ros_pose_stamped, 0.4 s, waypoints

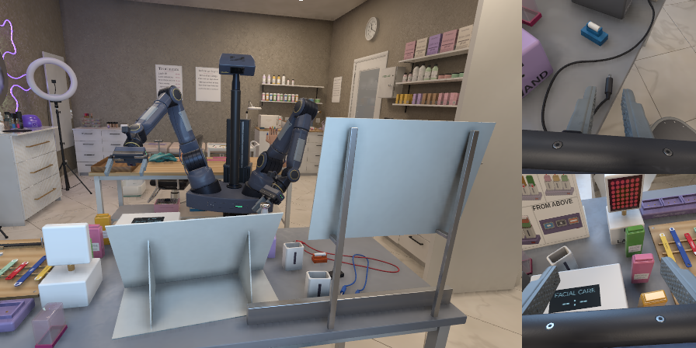R 551 -313 272, 83 18 -52, 20 -98 0, 110. L 372 169 88, 48 -62 -62, -79 -62 0, 27. Base. Camera 1537 260 545, -97 -7 -25, -8 100 4
right_pose: {position: {x: 0.5514, y: -0.3127, z: 0.2720}, orientation: {x: -0.868, y: -0.089, z: -0.485, w: 0.052}}
right_gripper: {position: 0.1100}
left_pose: {position: {x: 0.3721, y: 0.1688, z: 0.0881}, orientation: {x: 0.810, y: -0.394, z: 0.389, w: 0.192}}
left_gripper: {position: 0.0272}
base: {forward: 0.0000, left: 0.0000, turn_left: 0.000}

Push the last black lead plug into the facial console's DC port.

right_pose: {position: {x: 0.5515, y: -0.3128, z: 0.2720}, orientation: {x: -0.868, y: -0.089, z: -0.485, w: 0.052}}
left_pose: {position: {x: 0.3994, y: 0.1302, z: 0.0340}, orientation: {x: 0.803, y: -0.403, z: 0.392, w: 0.198}}
